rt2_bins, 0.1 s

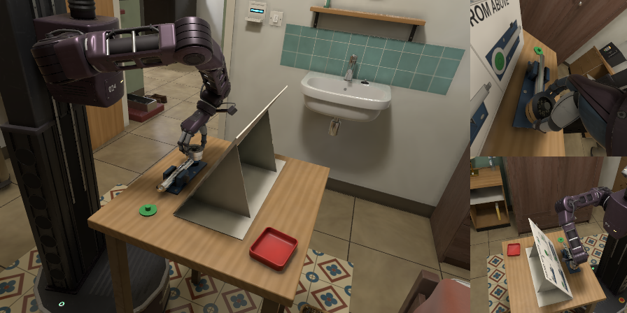R 358 -2 866, 0 1 -100, -63 -78 0, 53, tips 14 6 105, 21 72 105, 6 72 106, -8 34 48, -18 33 44. Base. Camera 541 -871 1356, -5 87 -50, 99 11 9

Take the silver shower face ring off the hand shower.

0 128 128 128 127 128 167 135 128 128 128 128 128 128 128 128 128 128 128 128 128 128 128 128 128 128
